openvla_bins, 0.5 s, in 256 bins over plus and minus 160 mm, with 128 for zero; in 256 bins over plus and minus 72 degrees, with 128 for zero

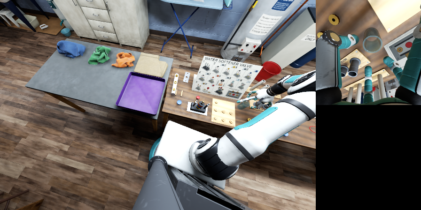R 723 -21 833, 0 39 92, 28 -88 38, 70, tips 0 -43 147, 113 -37 129, 25 35 147, -25 35 147, -112 -36 129. Base. Camera 1674, 0 -40 -92

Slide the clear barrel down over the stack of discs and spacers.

122 126 136 128 128 128 114 128 128 128 128 128 128 128 128 128 128 128 128 128 128 128 128 128 128
